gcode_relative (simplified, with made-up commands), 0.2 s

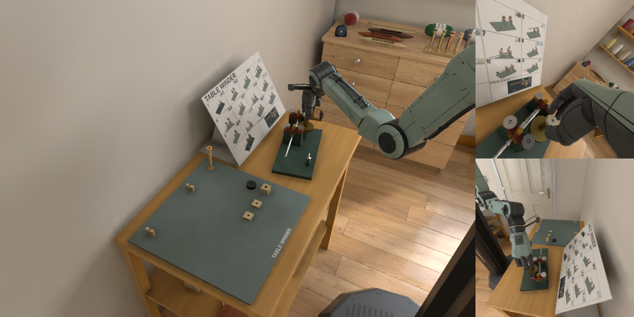R 497 -456 144, 0 0 -100, 23 -97 0, 24, tips 20 34 149, 31 77 150, 8 76 150, -14 49 80. Base. Camera 332 761 976, 26 -70 -66, -94 -34 -2

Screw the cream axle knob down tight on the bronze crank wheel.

G91 G1 X0.0 Y0.0 Z0.0 A0.0 B0.0 C0.0 S20.2
M100 (thumb) -1.1 -2.8 0.2
M100 (index) 0.0 -3.5 0.0
M100 (middle) 0.0 -4.5 0.1
